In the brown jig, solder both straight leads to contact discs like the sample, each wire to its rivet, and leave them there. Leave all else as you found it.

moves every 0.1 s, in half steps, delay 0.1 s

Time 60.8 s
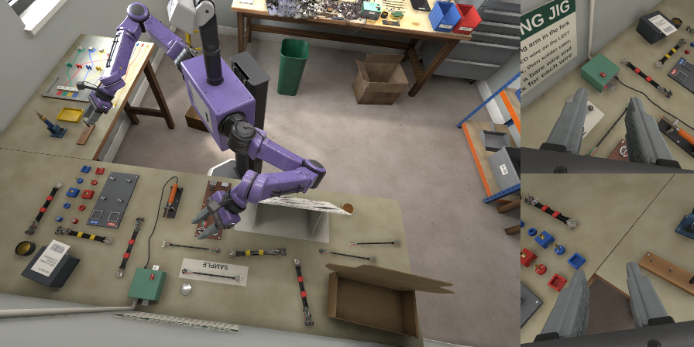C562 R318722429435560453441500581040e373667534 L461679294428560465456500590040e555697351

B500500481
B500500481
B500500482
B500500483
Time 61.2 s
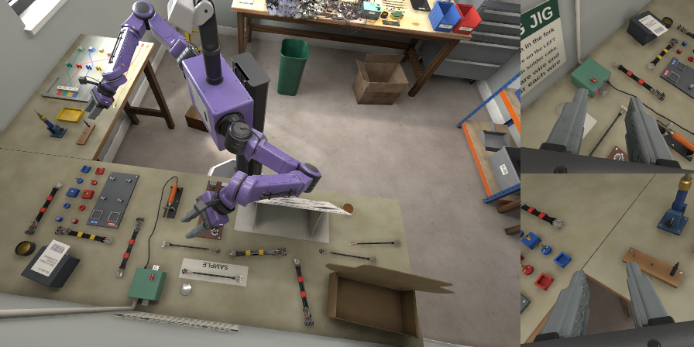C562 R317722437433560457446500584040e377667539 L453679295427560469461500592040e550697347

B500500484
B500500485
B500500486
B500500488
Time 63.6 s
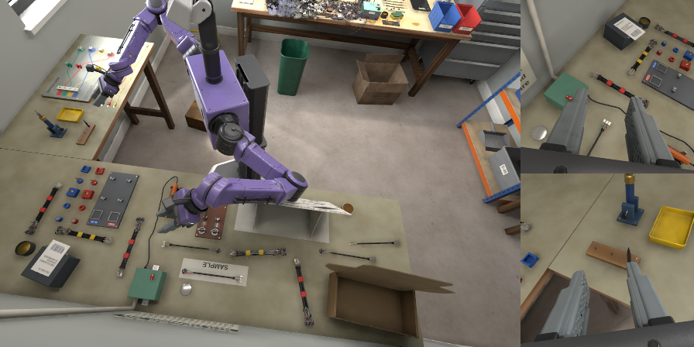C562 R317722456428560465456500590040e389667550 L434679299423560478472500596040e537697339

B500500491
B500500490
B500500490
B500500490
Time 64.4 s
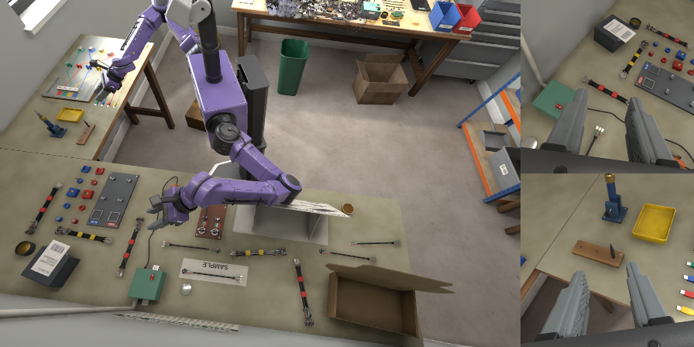C562 R318722464426560469461500592040e394667554 L427679301422560482477500597040e531697336

B500500492
B500500493
B500500493
B500500494
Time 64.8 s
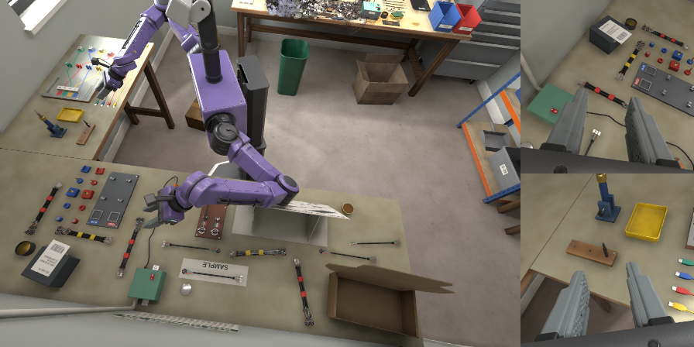C562 R318722468426560470463500593040e397667556 L424679302422560484479500598040e529697335

B500500494
B500500496
B500500496
B500500497
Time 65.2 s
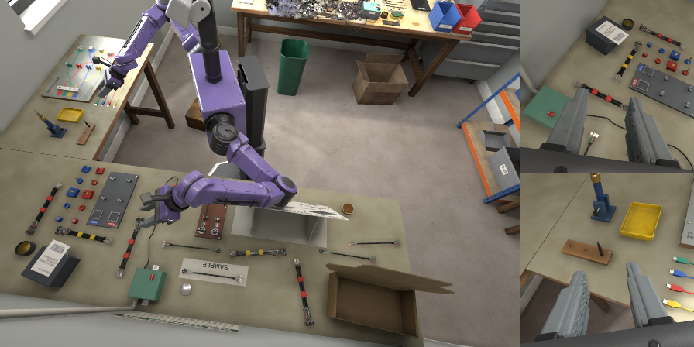C562 R318722470425560471464500593040e398667557 L422679303422560485481500598040e527697334

hold
hold
B497500499
B491500496
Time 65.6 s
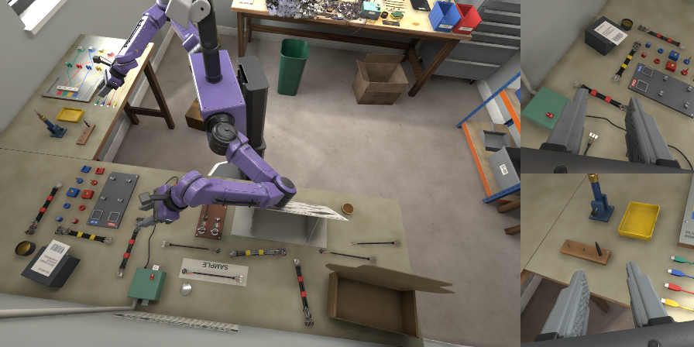C562 R319722470425560472465500594040e399667557 L421680303422560485481500598040e527697334

R502500500 B483500491
B475500486
B467501482
B459501478
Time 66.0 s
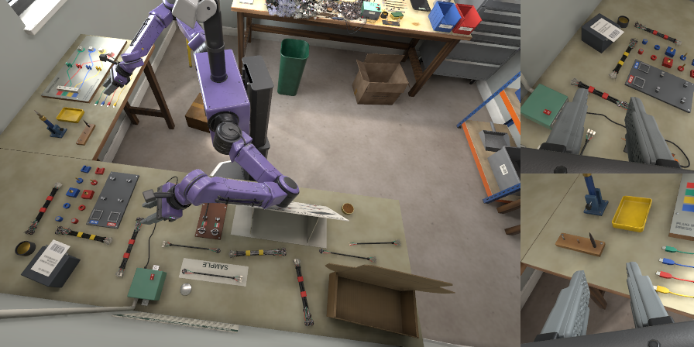C562 R328722478424560474468500595040e411667562 L425680307421560488484500599040e532697335

B452501475
R502498502 B445501473
B440502469
B435502465
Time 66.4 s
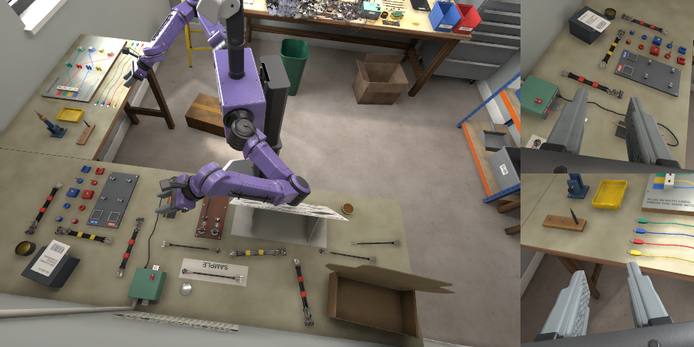C562 R351722494423560480475500597040e440667571 L434680316421560494492500600040e543697335

L502498502 B431502463
R502500502 B427503463
B424503460
B422503459
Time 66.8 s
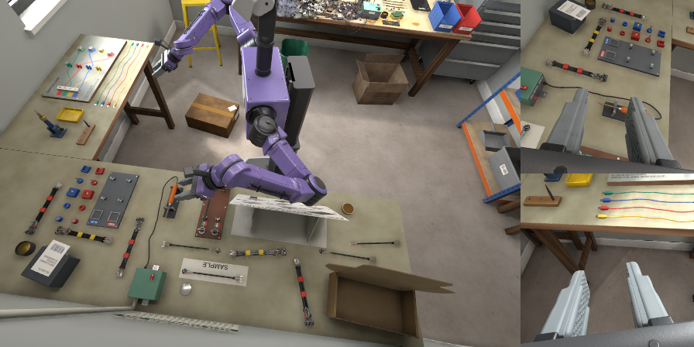C562 R384722513421560488485500599040e481668581 L448679328420560502503500600040e558697335

B421503460
B421503459
B421503460
B423503460
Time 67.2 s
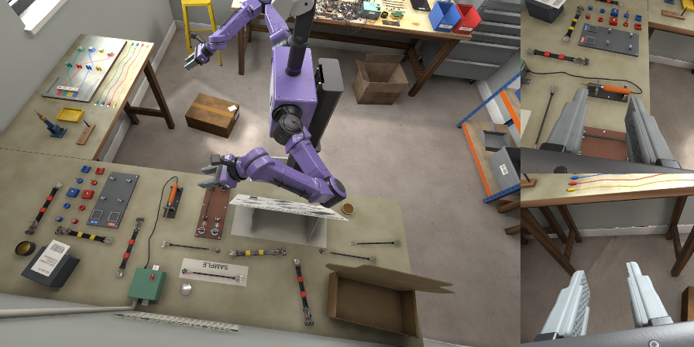C562 R423722530420560497497500600040e527668586 L466679338421560511514500599040e576697333

B425503461
B429503463
B433502466
B438502468
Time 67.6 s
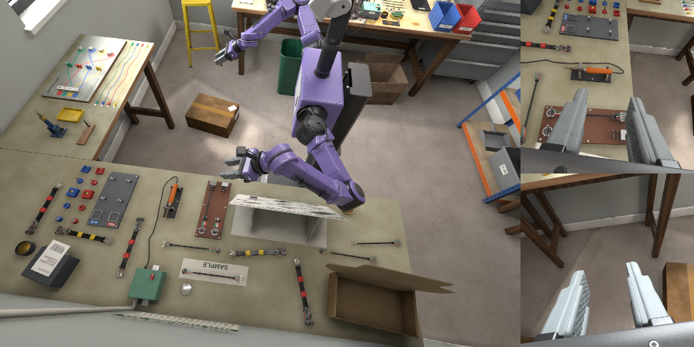C562 R460722541420560506507500600040e569668586 L482679346423560519524500597040e591697330

B443502471
B449502473
R497500499 B456501478
B464501483
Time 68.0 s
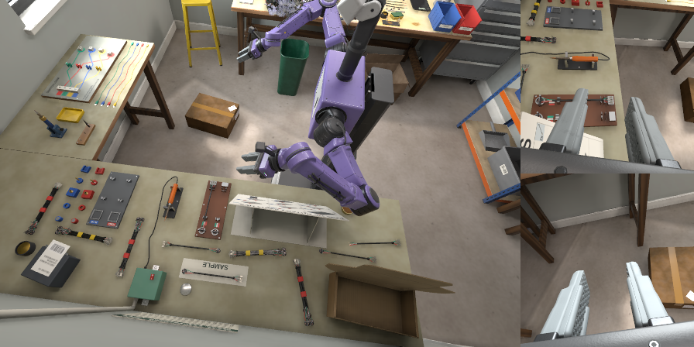C562 R488722547421560512515500599040e600668583 L495679351424560525532500595040e602697326

R495502499 L496502498 B472501486
B479501489
B487500494
hold
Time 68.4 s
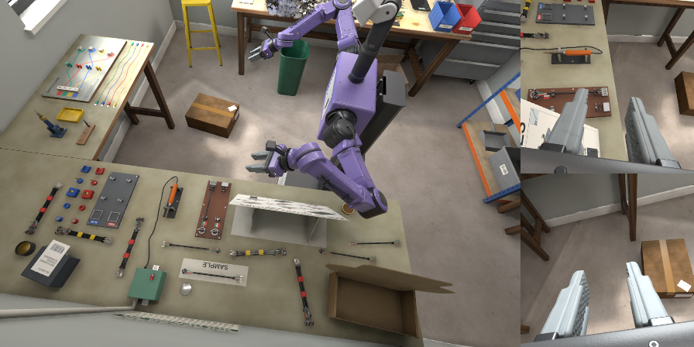C562 R499722548421560514518500598040e612668581 L501679352425560527534500594040e607697324

B498500504
R496502500 B498500510
B495500520
B493500528
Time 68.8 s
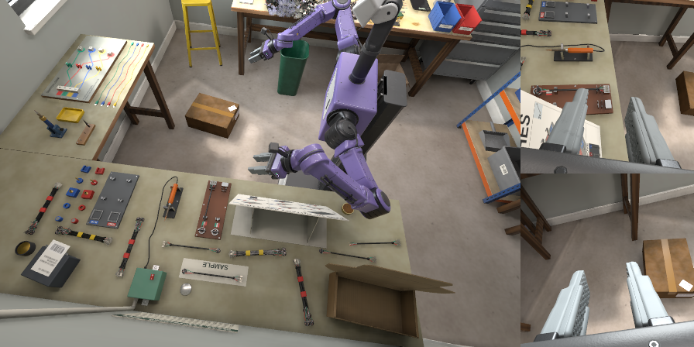C562 R497722545421560512515500599040e610667581 L504680349425561525532500595040e611697323

R502496496 L505498497 B490500537
L505500497 B488500545
R498500496 B486500553
L502500499 B484500560
